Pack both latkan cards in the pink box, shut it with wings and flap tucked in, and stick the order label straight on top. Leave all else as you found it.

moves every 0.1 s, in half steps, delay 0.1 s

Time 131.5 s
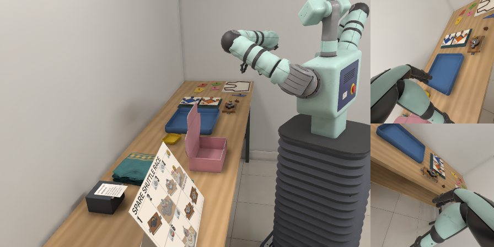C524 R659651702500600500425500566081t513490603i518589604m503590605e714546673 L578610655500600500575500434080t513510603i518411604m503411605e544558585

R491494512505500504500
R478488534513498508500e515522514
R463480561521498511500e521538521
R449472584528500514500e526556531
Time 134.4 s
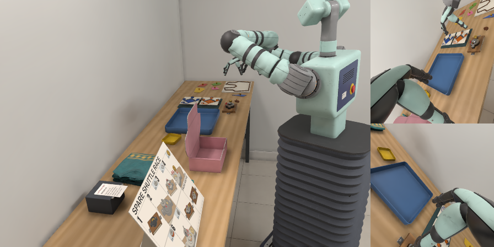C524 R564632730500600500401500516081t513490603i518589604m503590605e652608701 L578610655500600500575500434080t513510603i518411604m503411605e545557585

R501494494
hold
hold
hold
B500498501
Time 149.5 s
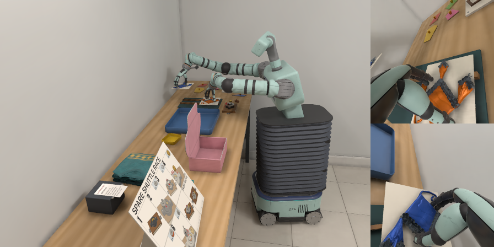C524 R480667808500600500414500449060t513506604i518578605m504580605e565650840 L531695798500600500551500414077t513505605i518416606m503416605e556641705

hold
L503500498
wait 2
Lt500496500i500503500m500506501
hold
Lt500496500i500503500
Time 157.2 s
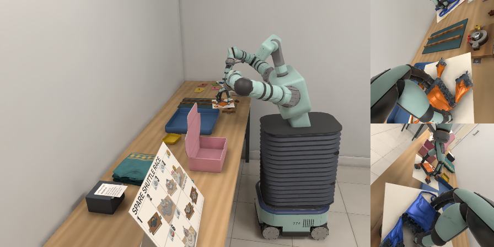C524 R561656769500600500445500416060t513506604i518578605m504580605e618639839 L547670709501600500566500425059t514496604i517424605m503424605e563618617

B500567488
Lt499490500m501503500 B501569487
B501570487
L502498499 B500571488
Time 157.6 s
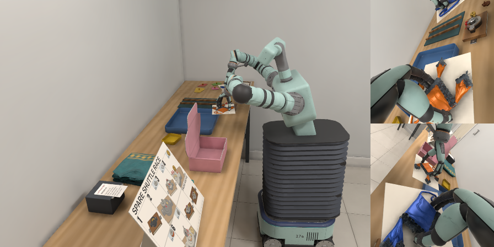C524 R561656744500600500442500419060t513506604i518578605m504580605e621639811 L545670684501600500563500423059t514496604i517424605m503424605e557618592

B500572488
B501572487
B501571487
B500569487
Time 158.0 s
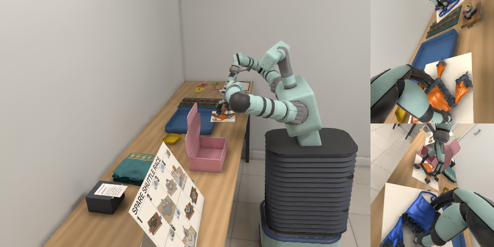C524 R560656716500600500439500421060t513506604i518578605m504580605e623639781 L542670657501600500560500420059t513496604i517424605m503424605e550618564

Rt499509500 B500567488
B500565488
B500562489
B500558490
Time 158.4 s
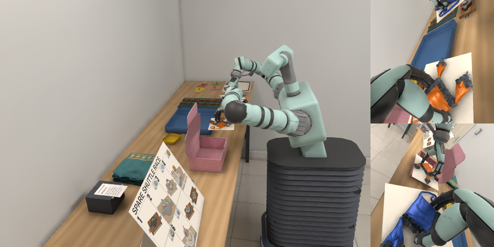C524 R558656689500600500436500423060t512506604i518578605m504580605e623639753 L538670632501600500557500418059t513496604i517424605m503424605e543618539

B500554490
B500550491
B500545492
Rt502509500 B500540493
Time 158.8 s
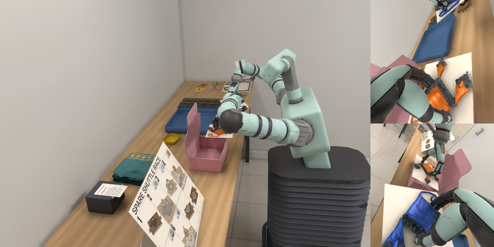C524 R556656668500600500434500425060t511506604i518578605m504580605e623639729 L534670611501600500555500416059t513496604i517424605m503424605e536618518

B500534494
B500528495
B500521496
B500515497
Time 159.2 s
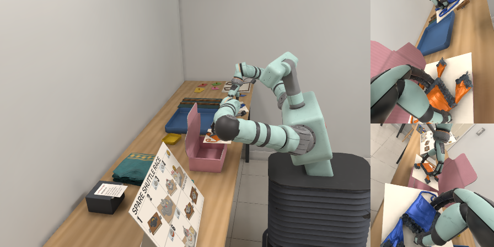C524 R554656654500600501432500427060t512506604i518578605m504580605e622639715 L531670597501600500553500415059t513496604i517424605m503424605e531618505

B500509498
hold
hold
L467522510
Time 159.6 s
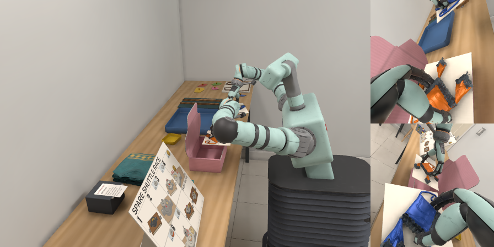C524 R554656651500600500432500427060t512506605i518578605m504580605e622639710 L530670594501600500552500415059t513496604i517424605m503424605e530618501

L437542513500500503500
L452532506
hold
L500496497
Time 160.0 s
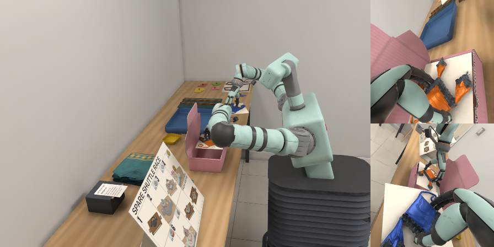C524 R554656651500600500432500427060t512506605i518578605m504580605e622639710 L521677597500600499552499415059t513496604i517424605m503424605e527624503

hold
L502500499
L488520501
L480540503501500502500
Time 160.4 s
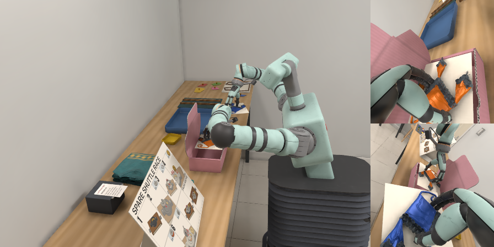C524 R554656651500600500432500427060t512506605i518578605m504580605e622639710 L521677597499600500552500415059t513496604i517424605m503424605e527624503

L487550502
L496552498
L500554497
L502552499
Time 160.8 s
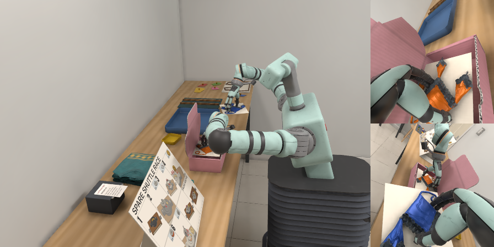C524 R554656651500600500432500427060t512506605i518578605m504580605e622639710 L518688597499600500552500415059t513496604i517424605m503424605e525631504

L499544498i501505500m499504500
L499536498
L497526500
L497518500
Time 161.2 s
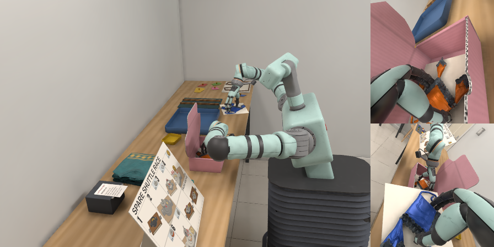C524 R554656651500600500432500427060t512506605i518578605m504580605e622639710 L517699598499600500552501415059t513496604i518424605m503424605e524639505

hold
L500500497
hold
hold
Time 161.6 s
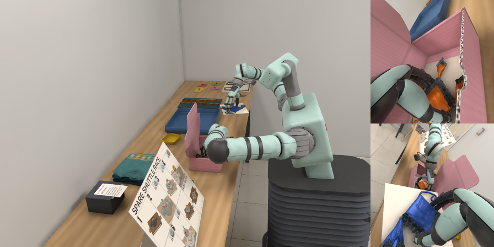C524 R554656651500600500432500427060t512506605i518578605m504580605e622639710 L517701598499600500552501415059t513496604i518424605m503424605e524641505

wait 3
L500498497
hold
hold
Lt500492500i500504500m500503499
Lt500497500i500501500m500501500
Lt500501500i500499500m500499500
Lt500501500i500499500m500499500
Lt500502500i500498500m500498500
Lt500502500i500497500m500497500
Lt500503500m500496500
Rt502509500m500499501 Lt500503500
Lt500502500
hold
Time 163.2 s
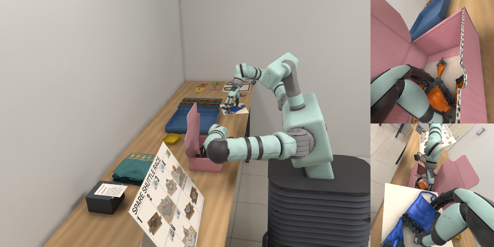C524 R554656651500600500432500427060t512506605i518578605m504580605e622639710 L517701597499600500552501415068t513500604i518420605m503420605e524641505

L502494499m500499501
L500484497
L500470497m500501500
L506452498m500502500
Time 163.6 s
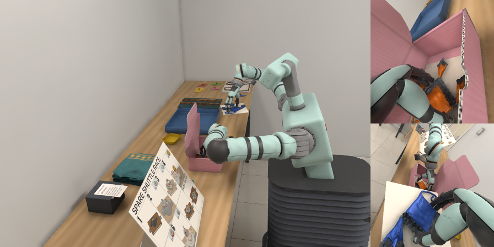C524 R554656651500600500432500427060t513506605i518578605m504580606e622639710 L516700597499600500552501415069t513501604i518420605m503418605e524640505

L509434496500502500500i499501500
L510420493500504500500
L507416490500508503500m501501500
L501444479499520506500
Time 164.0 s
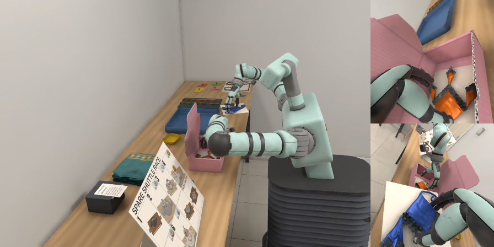C524 R554656651500600500432500427060t513506605i518578605m504580606e622639710 L518687597499600500551501414068t513501604i518421605m503420605e525632503

L493474470499530508500
L488488464500532510500
L488490464500532510500
L489490466497534510500
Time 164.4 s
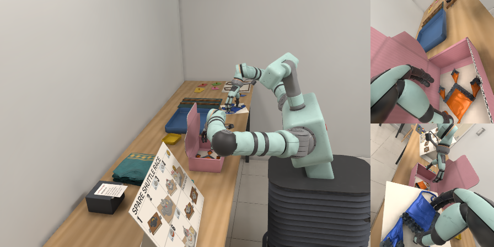C524 R554656651500600500432500427060t513506605i518578605m504580606e622639710 L516679591492600501533503406068t513501604i518421605m504421605e528629495

L490490467497534510500e512504473
Rt500509500 L490490467498532511500
L490490467498532511500
L489492466497534510500
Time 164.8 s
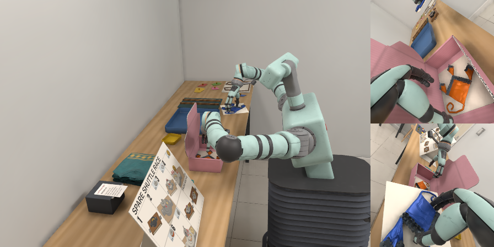C524 R554656651500600500432500427060t513506605i518578605m504580606e622639710 L513677584485599503508504400068t513501604i517421605m504421605e532630488

L487492467497534510500
L487492467498534511500
L489490466498532511500
L489490466499532508500
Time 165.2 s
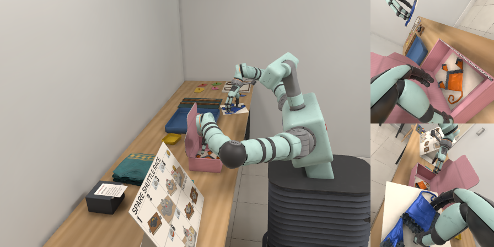C524 R554656651500600500432500427060t513506605i518578605m504580606e622639710 L510676577478597506482502402068t513501604i517421605m504421605e534633482

L489490466497534510500
L489492466498534511500
L489492468498532511500
L487490467497532510500
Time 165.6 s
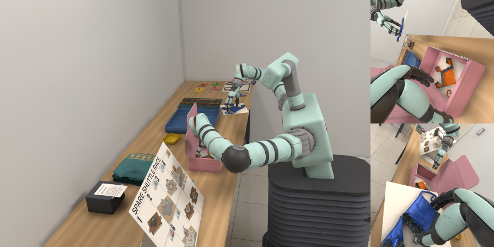C524 R554656651500600500432500427060t513506605i518578605m504580606e622639710 L507674570473596512458499409068t513501604i517421605m504421605e536635478

L489490466497534510500
L489490466498534511500
L489492468497530510500
L495494481499518506500
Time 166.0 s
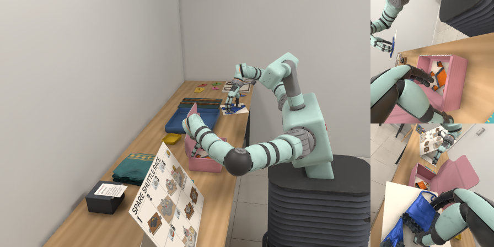C524 R554656651500600500432500427060t513506605i518578605m504580606e622639710 L504673563469593518436494423068t513501604i517421605m504421605e537637476

L501496494
hold
hold
hold
L502496499
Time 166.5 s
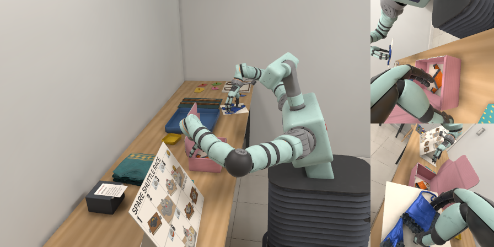C524 R554656651500600500432500427060t513506605i518578605m504580606e622639710 L503672561468593521430492429068t513501604i517421605m504421605e537637476

R504488499e502488499 L502488499498500501500
R506474498t499509499i500491500e508468497 L504474499e500492507
R507462500501500502500e509456496 L506460498e503488508
R507454500e508454497 L505454496e504478509
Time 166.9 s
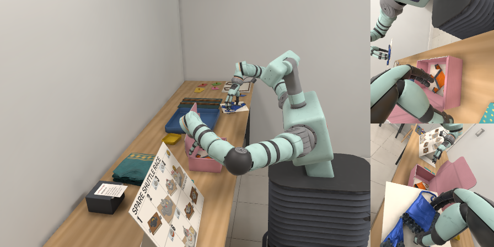C524 R554652651500600500432500427060t512506605i518578605m504580606e624635710 L503668561468592520430491429068t513501604i517421605m504421605e538636477

R504448499e502456496 L504448499501500502500e504474512
R503446500e498460497 L502446499e504472512
R502456499e498466497 L500456500e506472511
R502462499500500503500t502510500i499492501e498468497 L500462500e506472511
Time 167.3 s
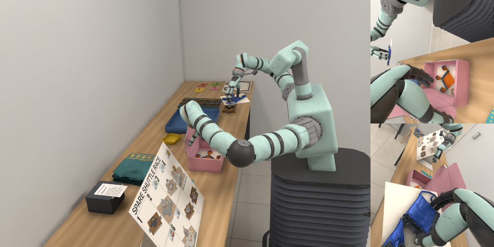C524 R555641651499600501432500427060t511506604i518577605m504580606e625624709 L503657560467592521430491429068t513501604i517421605m504421605e539630478

R503460500e500466497 L502460499e506470511
R503460500e498466497 L504460499e506470511
R502464499e496468495 L502464499e506470511
R502462499e496466495 L502464499e506470511
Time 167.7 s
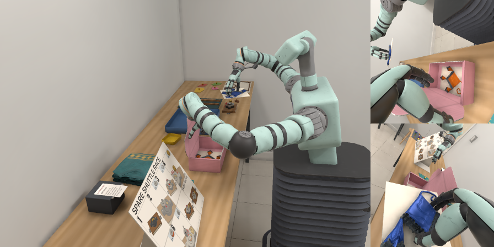C524 R555633651498600500432499427060t512506604i518578605m504580606e626616708 L503649561467592521430491429068t513501604i517421605m504421605e541623480

R502462499e496466495 L502462499e506472511
R502462499e496466495 L502462499e506470511
R502462499500500500500e496466495 L502462499e504470512
R502462499e496466495 L502464499e504472512
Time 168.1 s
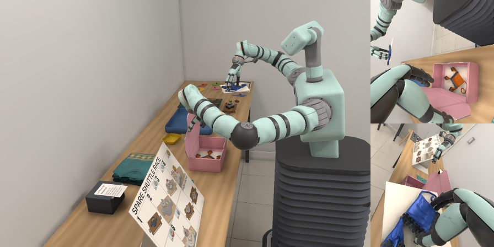C524 R555625651498600500432499427060t512506604i518578605m504580606e626608707 L503641561467592521430491429068t513501604i517421605m504421605e543616481

R500464500e496466495 L502464499e504472512
R500462500e496464495 L500464500500500500500e505472514
R502462499502500499500e498462494 L500464500e505470514
R502468499e499462496 L502468499499500498500e505472514
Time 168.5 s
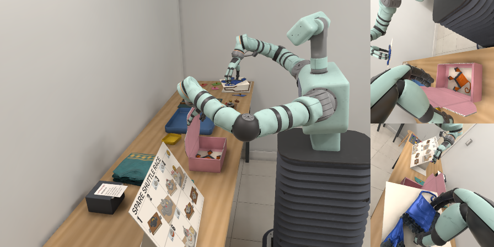C524 R554617651499600501432499427060t512506604i518578605m504580606e627599706 L503633561468592521430491429068t513501604i517421605m504421605e544609483

R500480500e500474497 L502480499e504484512
Re499488498 Le502498506
R500496500499500498500
hold
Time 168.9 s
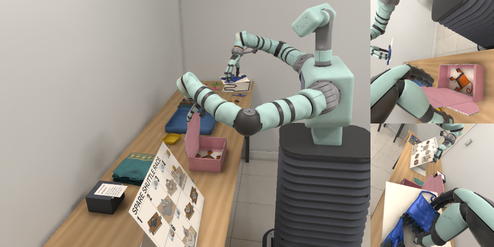C524 R554614651500600501432500427060t512506604i517578605m504580606e627593706 L503631561468593520430491429068t513501604i517421605m504421605e545605485

hold
L503494498
R504498495 L503498498
R489522473501504502500 L487518500
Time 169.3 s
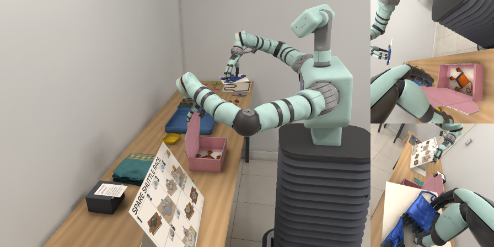C524 R554614651500600500432500427060t512506604i517578605m504580606e627593706 L503631561468593520430491429068t513501604i517421605m504421605e545605485

R471552449501508502500 L468542504
R461566439501510502500 L456554505500498500500
R460566437500510503500 L456552505
R462564436501510504500 L474530502
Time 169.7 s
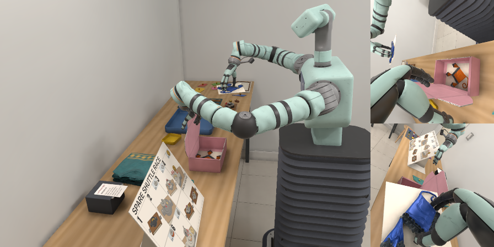C524 R547626641500600501428501431060t512506604i517578605m504580606e618599704 L495641562469593520431492428068t513501604i517421605m504421605e544610490

R466566435501510504500 L494506499
R467566437501510504500
R464566437502508503500 L506496498501500502500
R463566438502508503500
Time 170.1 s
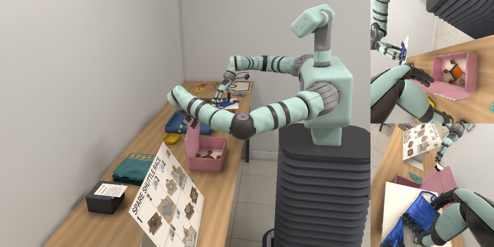C524 R538642627498600502423500436060t512506604i517578605m504580606e605610698 L493643562468593520431492428068t513501604i517421605m504421605e543612492

R462568436501510504500
R462568436501510504500 L500496500
R463568438501510504500
R463566438501510504500e463560435
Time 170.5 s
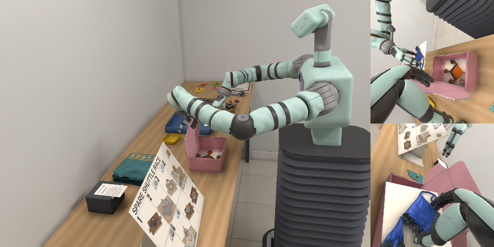C524 R529657614497600503419500442060t512506604i517578605m504580606e594621687 L493643562468593520431492428068t513501604i517421605m504421605e543612492

R464566439501510504500
R464568439501510504500
R465564441502510503500
R478540461
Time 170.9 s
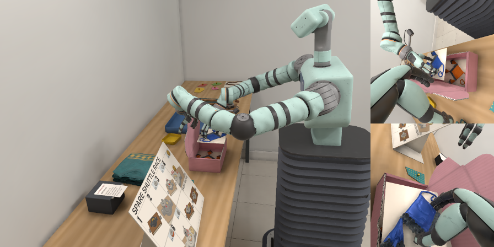C524 R520673600496600505415499448060t512506604i517578605m504580606e586633673 L493643562468593520431492428068t513501604i517421605m504421605e543612492

R495512486500502503500
hold
hold
hold
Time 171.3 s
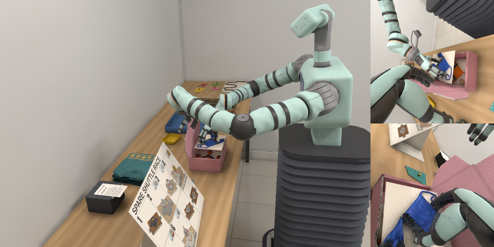C524 R518677597495600505414499450060t512506604i517578605m504580606e584636667 L493643562468593520431492428068t513501604i517421605m504421605e543612492

hold
R499498498 L503496500
L502496503
hold
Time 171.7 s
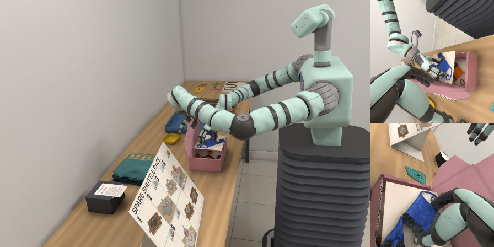C524 R518677597495600505414498450060t512506604i517578605m504580606e584636667 L493643562468593520431492428068t513501604i517421605m504421605e543612492

R501496502
hold
hold
R491522504499498498500 Lt500494500i500506500m500505500
R479546506499496498500 Lm500510500
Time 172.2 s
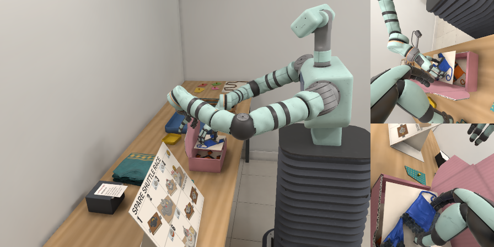C524 R518677597495600505414498450060t512506604i517578605m504580606e584636667 L493643562468593520431492428068t513501604i517421605m504421605e543612493

R485558504497496500500 L503496500t500494500i500506500m500505500
R496560501 Lt500494500i500506500m500505500
R501554502 Lt500497500i500502500m500501500
R501546502 Lt500494500i500504500m500503499
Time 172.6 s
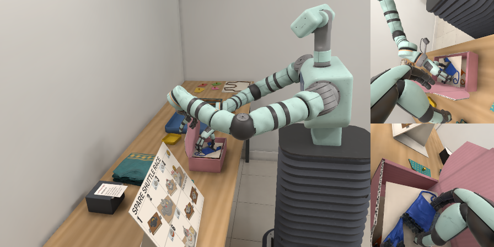C524 R514689598496600503415499448060t512506604i517578605m504580606e585641663 L493643562468593520431492428054t513495604i517428605m504428605e543612492

R498534501 Lt500499500i500501500m500501500
R498522501 Lt500495500i500504500m500502500
R498508501 Lt500499500i501500500
R501500502
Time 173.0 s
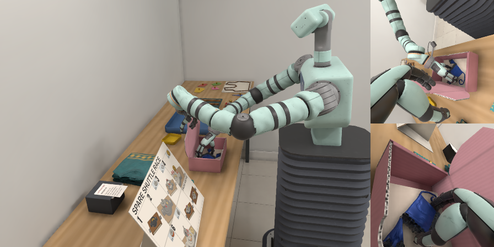C524 R514698598496600503415499448060t513506604i517578605m504580606e587645661 L493643562468593520431492428047t513491604i517431605m504430605e543612492

Lt500501500i500499500
hold
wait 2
Rt500505500i500496500
Rt501500500i500499500
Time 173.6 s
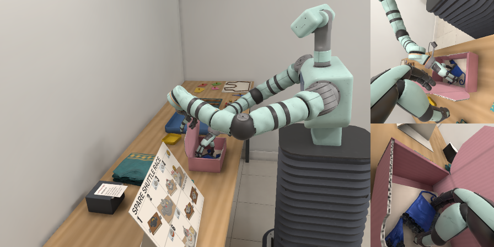C524 R514698598496600503415498448060t513506604i517578605m504580606e587645661 L493643562468593520431492428046t513490604i518431605m504431605e543612492

Rt500499500i500501500m500501500
Rt500498500i500502500m500502500
Rt500498500i500502500m500503500
hold
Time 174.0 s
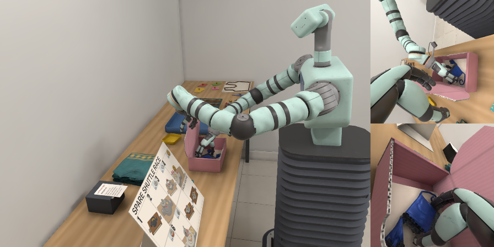C524 R514698598496600503415498448063t513505604i518580605m504581606e587645661 L493643562468593520431492428046t513490604i518431605m504431605e543612492

R503488500t500497500m500501500
R503476500t500496500i500499500m500499499
R506460501500506500500t500496500i500498500m500497499
R513446498500518500500
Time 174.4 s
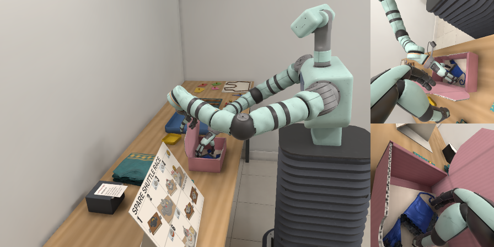C524 R514696598496600503415498448067t513502604i518581605m504582606e587644662 L493643562468593520431492428046t513490604i518431605m504431605e543612492

R522440496499526498500
R526438495499532498500
R520452497499526498500
R509476498500512500500
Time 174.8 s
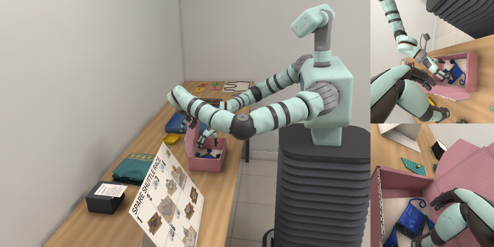C524 R518684597497600503407498464067t513499604i518579605m504580605e586643663 L493643562468593520431492428046t513490604i518431605m504431605e543612492

R504494499
R503498500500500500500
hold
R502474503500506503500t500506500i500494500m500494500
